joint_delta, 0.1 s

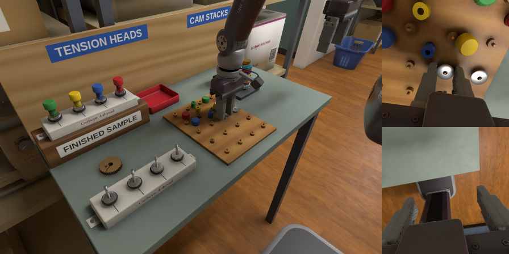R joints -6 7 18 128 0 27 6, 331 -160 211, 0 0 -100, 0 -100 0, 94. L joints -6 45 30 84 0 22 5, 464 146 31, -1 0 -100, -1 -100 0, 27. Torso joints 831. Base. Camera 87 637 454, 58 -53 -62, -67 -74 1

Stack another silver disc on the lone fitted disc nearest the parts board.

L501489499507500506499493 B500500500
